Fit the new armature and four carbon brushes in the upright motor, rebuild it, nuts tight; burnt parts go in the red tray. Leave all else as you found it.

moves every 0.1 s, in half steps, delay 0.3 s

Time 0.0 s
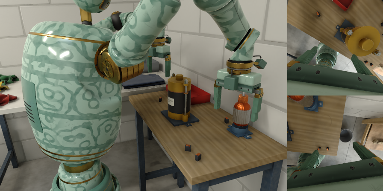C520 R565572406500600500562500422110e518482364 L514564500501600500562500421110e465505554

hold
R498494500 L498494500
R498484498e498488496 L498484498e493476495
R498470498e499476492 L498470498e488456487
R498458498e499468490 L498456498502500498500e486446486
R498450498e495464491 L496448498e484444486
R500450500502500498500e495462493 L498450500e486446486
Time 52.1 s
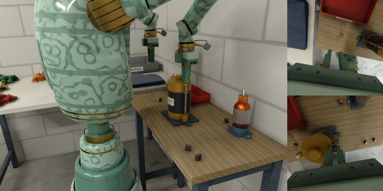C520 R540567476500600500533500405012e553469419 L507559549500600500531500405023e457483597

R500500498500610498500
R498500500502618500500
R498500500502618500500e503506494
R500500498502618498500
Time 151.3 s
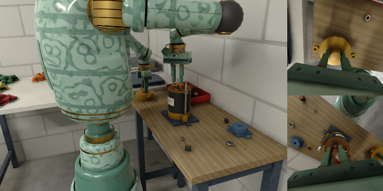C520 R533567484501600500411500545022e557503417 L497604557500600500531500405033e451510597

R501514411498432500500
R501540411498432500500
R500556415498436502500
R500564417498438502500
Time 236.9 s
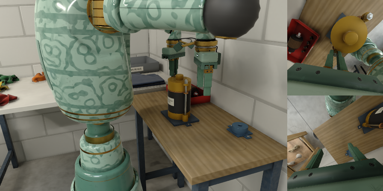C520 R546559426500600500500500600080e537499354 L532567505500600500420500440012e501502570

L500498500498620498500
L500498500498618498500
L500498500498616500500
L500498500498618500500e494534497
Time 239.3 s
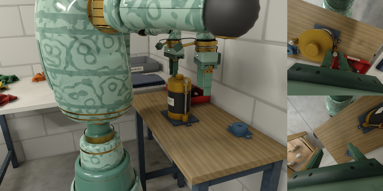C520 R546560426500600500500500600080e537499354 L532567506500600500453500588023e498515569

L498498498500380502500
L500498500500382500500e504478500
L500498500502382500500
L498500500502380500500
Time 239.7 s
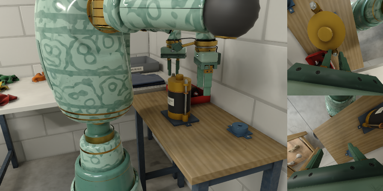C520 R546560426500600500500500600080e537499354 L532567506500600500402500518023e499509570

L500498500500382500500
L500498500500382500500
L498498500500382502500
L498500500500384502500e504476498
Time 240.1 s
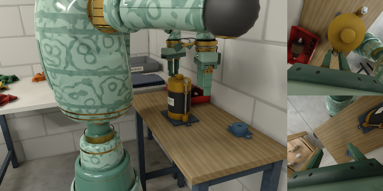C520 R546560426500600500500500600080e537499354 L532567506500600500425501434023e500503570

L500500500500398500500
L500498500500420500477
L498498498500456500500
L498498498500494500500
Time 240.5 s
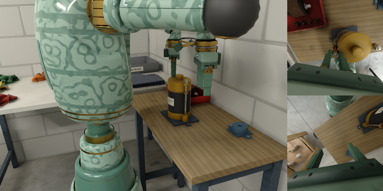C520 R546560426500600500500500600080e537499354 L532567506500600500502500400023e501496569

L498500500500536500500
L498500500500568500500
L498500500500594500500
L498500500500610500500e495534505
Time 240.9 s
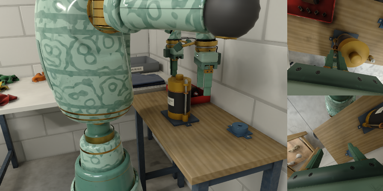C520 R546560426500600500500500600080e537499354 L532567505500600500524500403012e502494569

L498500500498618500500
R498498500 L498500500498618500500
L498500500498618500500
L498500502498618500500
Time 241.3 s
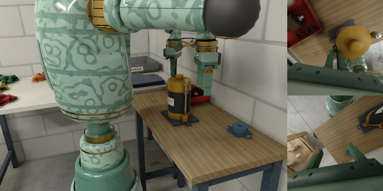C520 R546560426500600500500500600080e537499354 L532567505500600500453500412012e501499569

L498500502498618498500
L500500502498618498500
L500500502500618500500e494534499
L500500502500618500500
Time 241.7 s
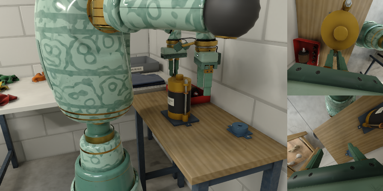C520 R546559426500600500500500600080e537499354 L532567505500600500402500481012e500505570

L500500502498618498500
L500500502498618498500
L500500502500618498500
L500500502500618498500e493534493
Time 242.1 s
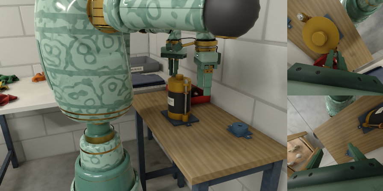C520 R546559426500600500500500600080e537499354 L532567505500600500423500564012e499512570

L502500500498618498500
L502500500498616498500
L502500500498602498500
L502500500498582500500
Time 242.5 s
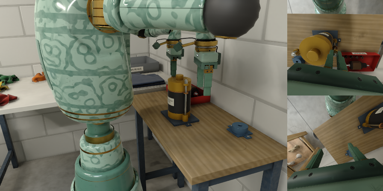C520 R546559426500600500500500600080e537499354 L532567506500600500502500600012e497518569

L502500500500548500500
hold
hold
L502500500500466498511e500500500
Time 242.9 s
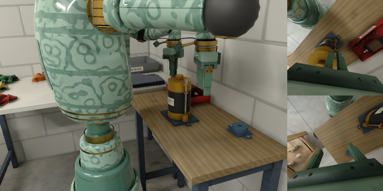C520 R546559426500600500500500600080e537499354 L532568506499600500565500576012e496523567

L502500500500430498500
L500500498500404500500
L498498498500388502500
L498498500500382500500e507470507
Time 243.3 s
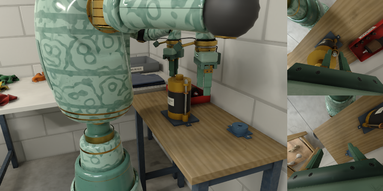C520 R546559426500600500500500600080e537499354 L532568506500600500554500584023e496524567

L498498500502382500500
L498498500502380502500
L500498500500380502500e504474503
L500500500500382500500
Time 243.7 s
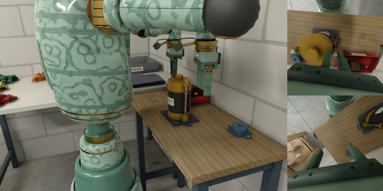C520 R546559426500600500500500600080e537499354 L532568506500600500474500597023e497518569

L498500500502382500500
L498498500502382500500
L500498498500380500500
L500500500500380500500e504476502
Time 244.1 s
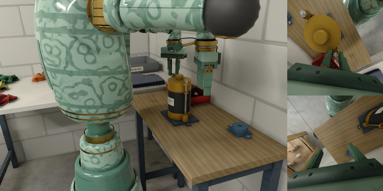C520 R546559426500600500500500600080e537499354 L532568506500600500408500540023e499511570

L498500500500382502500
L498498500500382502500
L500498500502380500500
L498500500502382500500e504476498
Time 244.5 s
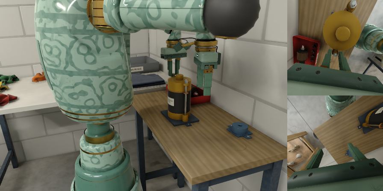C520 R546560426500600500500500600080e537499354 L532568506500600500412500453023e500505570

L498498500500384500500
L500498500500398500500
L500500500500418500477
L498500500500456500500
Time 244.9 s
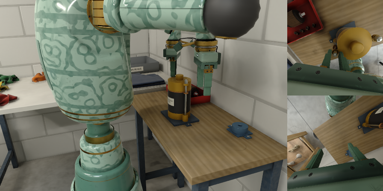C520 R546559426500600500500500600080e537499354 L532568506500600500481500402023e501498569

L498498500500496500500
L498498500500536500500
L500498500500568500500
L500498500498594500500
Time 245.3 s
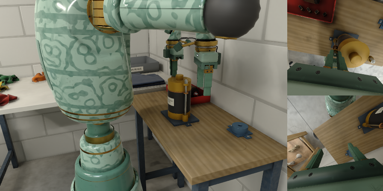C520 R546559426500600500500500600080e537499354 L532568505500600500529500404012e502494569

L500498500498610500500
L498498500498616500500e493534505
L500498500498618500500
L500498500498618500500
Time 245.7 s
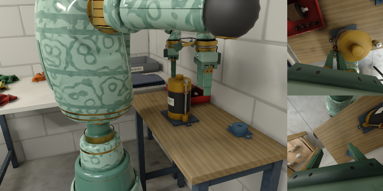C520 R546559426500600500500500600080e537499354 L532568505500600500473500404012e501497569

L500498500498618498500
L500498500498618498500
L500498500498618500500e494532501
L500498500500618500500
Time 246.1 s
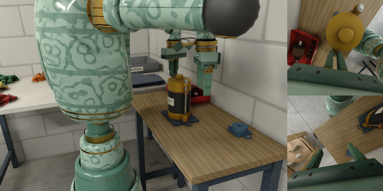C520 R546559426500600500500500600080e537499354 L532568505500600500409500459012e500504570

L500498500498618498500
L500498500498618498500
L500498500498618498500
L500498500498618498500e491534495
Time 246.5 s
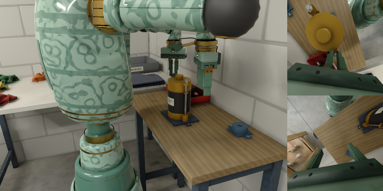C520 R546559426500600500500500600080e537499354 L532568505500600500411499546012e499510570

L500498500498618498500
L500498500498620498500
L500498500500616498500
L500498500500602498500e493530493
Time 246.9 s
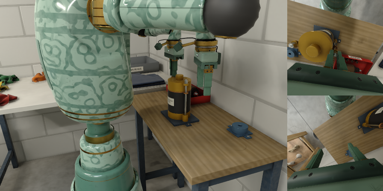C520 R546559426500600500500500600080e537499354 L532568506500600500479500598012e498516569

L500498500498582500500
L500498500498546500500
hold
L500498500500504500500
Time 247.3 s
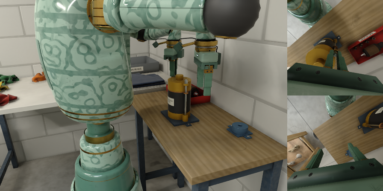C520 R546560426500600500500500600080e537499354 L532568506500600501556500583012e496523568

hold
hold
L500498500500498500511
hold
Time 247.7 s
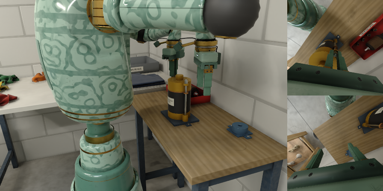C520 R546559426500600500500500600080e537499354 L532568506500600500568500574012e496524567

hold
hold
L498500498500494500500
L500500500500466500500
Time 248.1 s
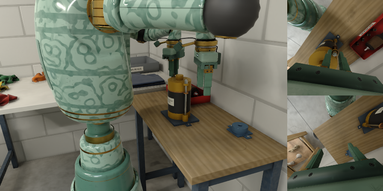C520 R546559426500600500500500600080e537499354 L532568506500600500567500574023e496524567

L500500500500434500500
L498500500500408500500
L498498500500390500500e505476507
L500498500502382500500
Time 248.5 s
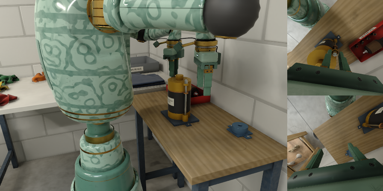C520 R546559426500600500500500600080e537499354 L532568506500600500553500585023e496523567

L500500500502382500500
L498500500500382500500
L498498500500380502500e504474503
L498498500500380502500
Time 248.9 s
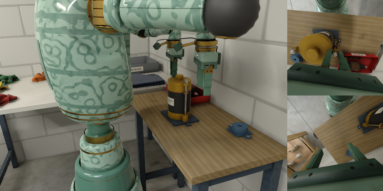C520 R546559426500600500500500600080e537499354 L532568506500600500474500597023e497518569

L500498500502380500500
L500500500502382500500
L500500500500382500500e506476499
L498498500500382500500
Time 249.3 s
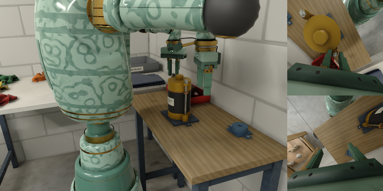C520 R546559426500600500500500600080e537499354 L532568506500600500408500539023e499511570

L498498500500380502500
L500498500500380502500
L500498500502382500500e504476498
L498498500502382500500
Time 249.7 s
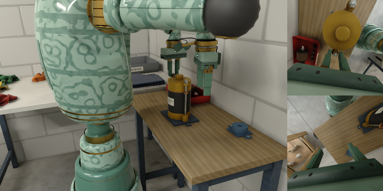C520 R546559426500600500500500600080e537499354 L532568506500600500412500453023e500505570

L498500500500384500500
L500500500500398500500
L500500500500418500500
L498498500500452500500
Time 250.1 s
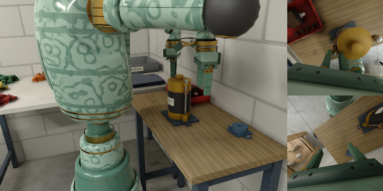C520 R546559426500600500500500600080e537499354 L532568506500600500482500402023e501499569

L498498500500484500477
hold
hold
hold
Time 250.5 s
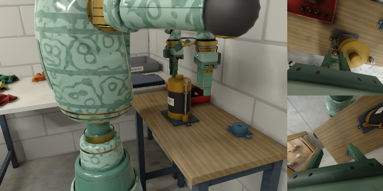C520 R546559426500600500500500600080e537499354 L532568506500600500531500405023e502494569

L500500500500506500500
L500500500500532500500
L498500500500560500500
L498500500500584500500
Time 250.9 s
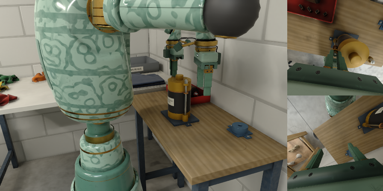C520 R546559426500600500500500600080e537499354 L532568505500600500530500405012e502494569

L498500500498602500500
L498500500498608500500e495534505
L500500500498608500500
L500500500498610500500
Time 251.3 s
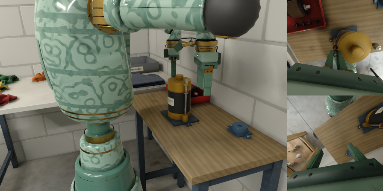C520 R546559426500600500500500600080e537499354 L532568505500600500481500402012e501497569

L500500500500610500500
L500500500500608498500
L500500500498608498500
L500500500498610500500e492530503
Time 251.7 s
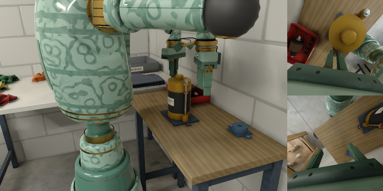C520 R546559426500600500500500600080e537499354 L532568505500600500415500447012e500503570

L500500500498610500500
L500500500498610500500
L500500500498608498500
L500500500498608498500e492532497
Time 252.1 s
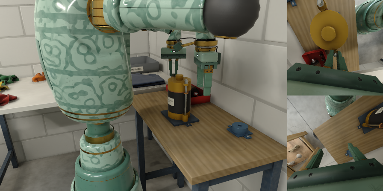C520 R546559426500600500500500600080e537499354 L532568505500600500403500526012e499508570

L500500500500610498500
L500500500498610498500
L500500500498610500500
L500500500500610500500e493532493
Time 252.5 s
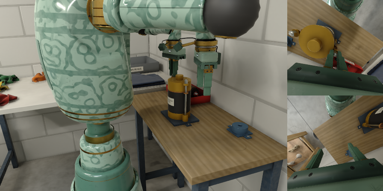C520 R546559426500600500500500600080e537499354 L532568505500600500453500588012e498514569

L500500500498606498500
L500500500498594498500
L500500500500578500500
L500500500500546500500
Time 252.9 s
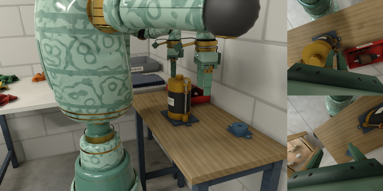C520 R546559426500600500500500600080e537499354 L532568506500600500532500595012e497520568

hold
hold
hold
L500500500500502500510
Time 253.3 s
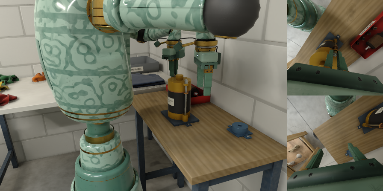C520 R546559426500600500500500600080e537499354 L532568505500600500570500571014e496524567

hold
hold
hold
L498490500
L498476500
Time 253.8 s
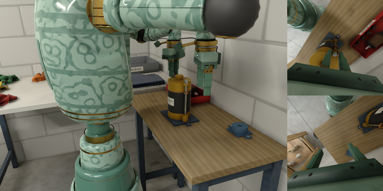C520 R546559426500600500500500600080e537499354 L532568506500600500571500570024e496524567

L495466507500494500500
L490468517500484500500
L478476537500466500514
L465488561500444500500e456480556
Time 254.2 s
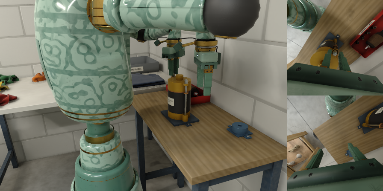C520 R546559426500600500500500600080e537499354 L532566506500600500571500570024e496522567

L457496578500430500513e437482566
L454498584500422502500e425478567
L452496584500420502512
L452498584502420502500
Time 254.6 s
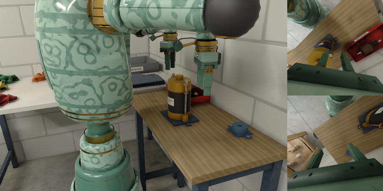C520 R546560426500600500500500600080e537499354 L527561513501600500551500586038e492517576

L452498586502420502511
L452498586500422502500
L458498573500434502506
L468498554502450502500
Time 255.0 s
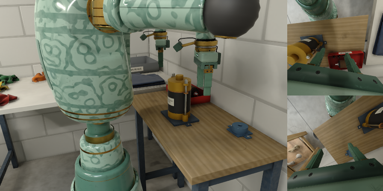C520 R546559426500600500500500600080e537499354 L517560532500600500494500600063e474511590

L482498532502468500500
L492500515
L498500504500498500500
hold
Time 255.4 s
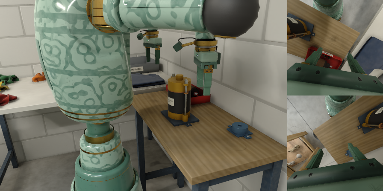C520 R546559426500600500500500600080e537499354 L508560548500600500446500584080e456507597

hold
hold
hold
hold
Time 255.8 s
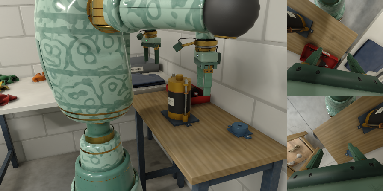C520 R546559426500600500500500600080e537499354 L507560550500600500441500581080e453506598

hold
hold
hold
hold
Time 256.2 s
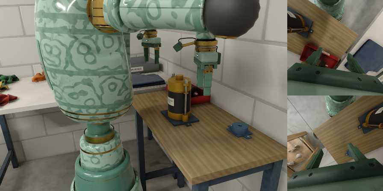C520 R546559426500600500500500600080e537499354 L508560550500600500442500581080e453506598

hold
hold
hold
hold
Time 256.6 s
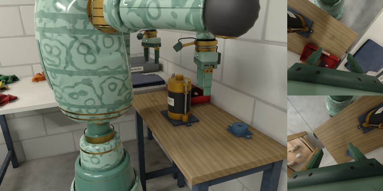C520 R546559426500600500500500600080e537499354 L508560550500600500442500581080e453506598

done
